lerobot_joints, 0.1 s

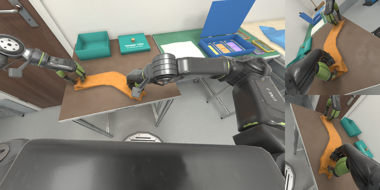R joints 81 26 -80 128 -122 74 -129, 345 45 32, 0 1 -100, 61 80 1, 24, tips 15 27 124, 21 66 125, 4 66 125, -12 66 122, -28 69 109. L joints 58 84 -55 104 118 -71 -55, 395 350 32, 1 -1 -100, -34 94 -1, 24, tips 15 -27 125, 21 -67 125, 4 -66 125, -12 -67 122, -28 -69 109. Torso joints 265. Base. Camera 89 4 417, 51 2 -86, 3 -100 0
{"right_j1.pos": 80.6, "right_j2.pos": 25.7, "right_j3.pos": -80.2, "right_j4.pos": 128.3, "right_j5.pos": -121.7, "right_j6.pos": 74.4, "right_j7.pos": -129.4, "right_grip.pos": 25, "right_thumb_x.pos": 15.1, "right_thumb_y.pos": 27.4, "right_thumb_z.pos": 124.0, "right_index_x.pos": 20.7, "right_index_y.pos": 66.2, "right_index_z.pos": 125.3, "right_middle_x.pos": 4.0, "right_middle_y.pos": 66.5, "right_middle_z.pos": 125.1, "right_ring_x.pos": -12.3, "right_ring_y.pos": 66.1, "right_ring_z.pos": 121.6, "right_little_x.pos": -27.9, "right_little_y.pos": 68.5, "right_little_z.pos": 109.2, "left_j1.pos": 58.3, "left_j2.pos": 83.7, "left_j3.pos": -54.8, "left_j4.pos": 104.5, "left_j5.pos": 117.6, "left_j6.pos": -70.8, "left_j7.pos": -54.8, "left_grip.pos": 25, "left_thumb_x.pos": 15.3, "left_thumb_y.pos": -27.1, "left_thumb_z.pos": 124.5, "left_index_x.pos": 20.8, "left_index_y.pos": -66.6, "left_index_z.pos": 125.3, "left_middle_x.pos": 4.2, "left_middle_y.pos": -66.4, "left_middle_z.pos": 125.3, "left_ring_x.pos": -12.2, "left_ring_y.pos": -67.0, "left_ring_z.pos": 121.5, "left_little_x.pos": -27.7, "left_little_y.pos": -68.8, "left_little_z.pos": 109.4, "t1.pos": 264.6, "forward.pos": 0.0, "left.pos": 0.0, "turn_left.pos": 0.0}

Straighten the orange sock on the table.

{"right_j1.pos": 80.4, "right_j2.pos": 27.2, "right_j3.pos": -80.1, "right_j4.pos": 130.4, "right_j5.pos": -121.8, "right_j6.pos": 74.6, "right_j7.pos": -129.0, "right_grip.pos": 30, "right_thumb_x.pos": 15.0, "right_thumb_y.pos": 25.0, "right_thumb_z.pos": 124.2, "right_index_x.pos": 20.7, "right_index_y.pos": 68.4, "right_index_z.pos": 125.4, "right_middle_x.pos": 4.0, "right_middle_y.pos": 68.4, "right_middle_z.pos": 125.1, "right_ring_x.pos": -12.3, "right_ring_y.pos": 69.0, "right_ring_z.pos": 121.6, "right_little_x.pos": -27.9, "right_little_y.pos": 71.2, "right_little_z.pos": 109.3, "left_j1.pos": 57.3, "left_j2.pos": 85.7, "left_j3.pos": -54.8, "left_j4.pos": 103.2, "left_j5.pos": 119.5, "left_j6.pos": -71.2, "left_j7.pos": -58.1, "left_grip.pos": 30, "left_thumb_x.pos": 15.1, "left_thumb_y.pos": -25.1, "left_thumb_z.pos": 124.3, "left_index_x.pos": 20.8, "left_index_y.pos": -68.5, "left_index_z.pos": 125.4, "left_middle_x.pos": 4.2, "left_middle_y.pos": -68.4, "left_middle_z.pos": 125.4, "left_ring_x.pos": -12.2, "left_ring_y.pos": -69.0, "left_ring_z.pos": 121.5, "left_little_x.pos": -27.7, "left_little_y.pos": -71.1, "left_little_z.pos": 109.4, "t1.pos": 264.6, "forward.pos": 0.1, "left.pos": 0.1, "turn_left.pos": 0.0}
